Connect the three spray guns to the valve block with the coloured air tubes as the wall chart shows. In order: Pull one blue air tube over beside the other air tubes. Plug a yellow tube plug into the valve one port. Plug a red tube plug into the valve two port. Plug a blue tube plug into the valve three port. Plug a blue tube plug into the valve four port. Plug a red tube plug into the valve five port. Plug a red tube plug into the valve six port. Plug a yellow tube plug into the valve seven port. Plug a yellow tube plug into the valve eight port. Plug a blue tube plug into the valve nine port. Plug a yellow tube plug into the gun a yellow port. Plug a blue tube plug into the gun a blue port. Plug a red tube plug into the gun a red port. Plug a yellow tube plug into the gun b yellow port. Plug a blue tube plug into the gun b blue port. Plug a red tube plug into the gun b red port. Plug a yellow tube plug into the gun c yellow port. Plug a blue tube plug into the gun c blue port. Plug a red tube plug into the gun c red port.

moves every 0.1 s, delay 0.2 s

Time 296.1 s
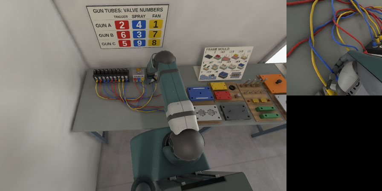C559 R514727420554575537420560495001t518533607i519553608m506544574e517599352 E490559

Rt502518490i503484489m500500497
Rt502515492i503487491m500500497
Rt501510495i502490494m500500497
R500500504t500509496i501492495m500500497
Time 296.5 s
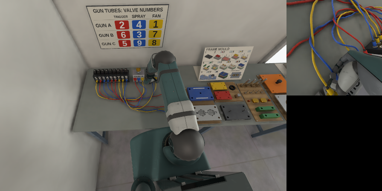C559 R514727420555575537420560495000t518535606i519553608m506544571e516599352 E490559

R501500510t501509496m500500497
R502499514t501510495i502491494m500500497
R502499516t501511494i503489493m500500497
R501499518t500513494i503487492m500500497
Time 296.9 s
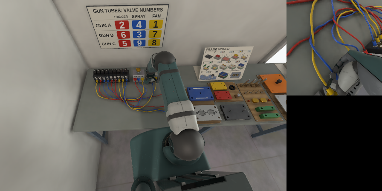C559 R514727421555575536420560494000t519536606i519553608m506544567e517601353 E490559

R500498521t500514493i503486491
R501498522t500516492i503485490m500501498
Rt500517491i504483489
hold
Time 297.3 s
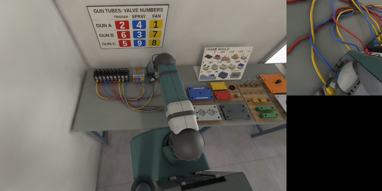C558 R514728424555576535421561493000t520536604i519553607m506544564e517603354 E490559

hold
R500496521t500520489i504480487
R499495521t500521488i504479486
hold
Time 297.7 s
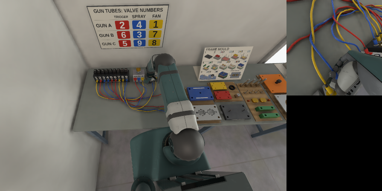C558 R514728424555576536421561493000t521537604i519553607m506545563e517603355 E490559

Rt501521487i505479484
R499499512
R499501513
hold
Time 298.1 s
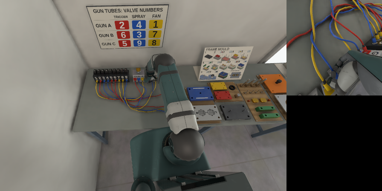C559 R514727425555575536421561494000t520537605i519553608m506545563e517604354 E490559

hold
R500499513
hold
R500498512
hold
